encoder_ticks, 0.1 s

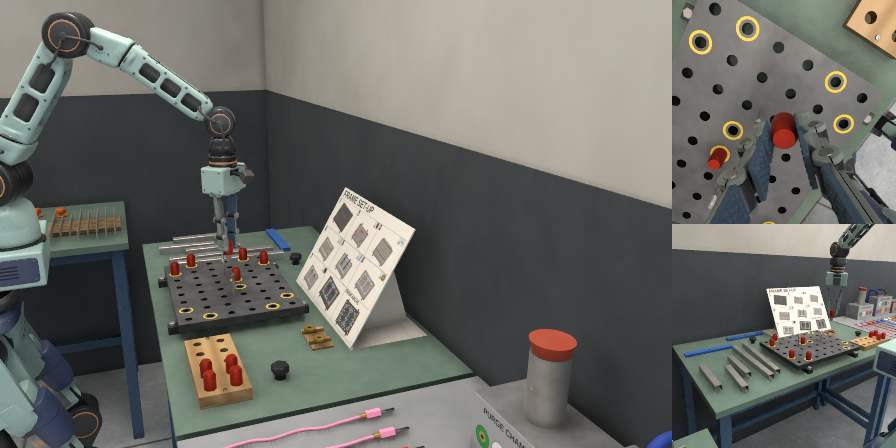R joints 21 27 6 101 -4 52 34, 500 -139 1002, 0 -1 -100, -74 -68 1, 23. Torso joints 390. Base. Camera 215 -1489 1454, 37 88 -29, 92 -39 -1
2283,2356,2112,3198,2006,2642,2435,23,390,0,0,2048

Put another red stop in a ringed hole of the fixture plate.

2241,2384,2139,3178,1989,2634,2510,0,390,0,0,2048
